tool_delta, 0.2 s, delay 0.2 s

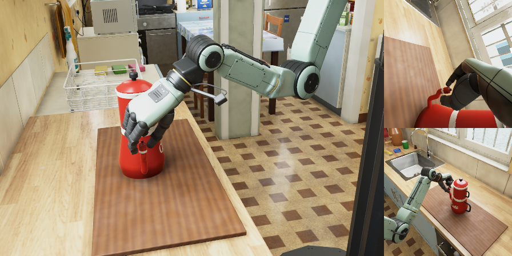R -132 402 833, -34 90 26, -71 -7 -70, 16, tips 19 31 148, 21 81 150, 8 52 87, -13 48 79. Camera 538, -1 40 92, 100 4 0

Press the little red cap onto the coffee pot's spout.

R493499468500500500508t501493500i499507500m500500502r500500500
